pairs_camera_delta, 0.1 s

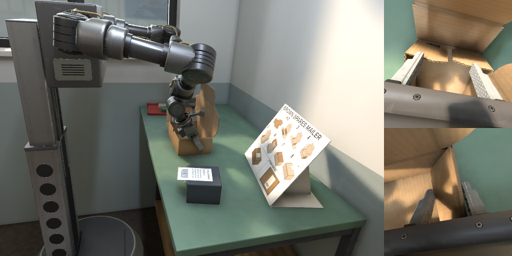R 29 72 1172, 45 76 47, 26 39 -88, 48. L -46 -43 1333, -7 92 38, 96 -4 26, 80. Base. Camera 1407, 6 -92 -38

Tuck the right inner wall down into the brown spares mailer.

R: position x=+3 y=+7 z=-1 rotation rx=+0.3 ry=+0.5 rz=-1.3 grip=-4 | L: position x=+1 y=+8 z=+4 rotation rx=+0.0 ry=-0.3 rz=+0.2 grip=+1
